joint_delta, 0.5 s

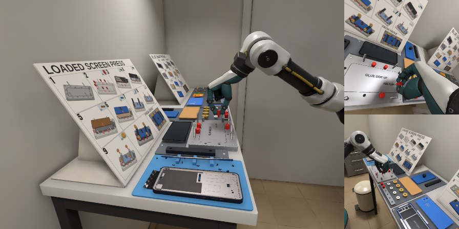R joints 30 31 101 12 -93 32, 537 -444 59, 0 0 -100, 84 -54 0, 5, tips 14 36 124, 24 56 126, 6 56 125, -10 43 56, -22 42 51. Torso joints 273. Base. Camera 651 146 240, 7 -95 -31, -100 -6 -6

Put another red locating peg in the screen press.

R479362573376451459495t501509497i498493498m500495498r500500500l501499501 B500500500
